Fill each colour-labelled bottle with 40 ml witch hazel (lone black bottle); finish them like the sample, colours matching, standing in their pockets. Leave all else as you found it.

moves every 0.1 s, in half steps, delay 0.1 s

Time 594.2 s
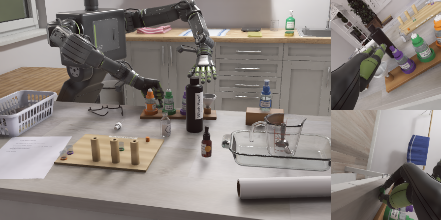C519 R490627628542564436584501555001t515535625i516557626m507543569r490541562l479540556e420559586 L532608621497595469509531595029t556396574i527357597m505347602r483355597l460378585e525540725

hold
hold
hold
hold
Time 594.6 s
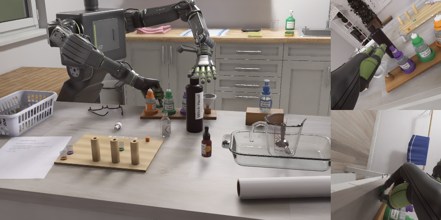C519 R490627628542564436584501555001t515535625i516557626m507543569r490541562l479540556e420559586 L532608621497595469509531595029t556396574i527357597m505347602r483355597l460378585e525540725

hold
hold
hold
hold
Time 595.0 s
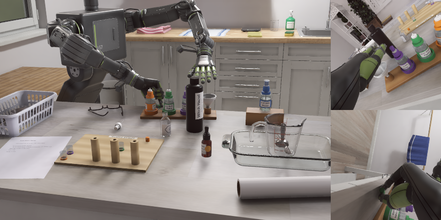C519 R490627628542564436584501555001t515535625i516557626m507543569r490541562l479540556e420559586 L532608621497595469509531595029t556396574i527357597m505347602r483355597l460378585e525540725

hold
hold
hold
hold
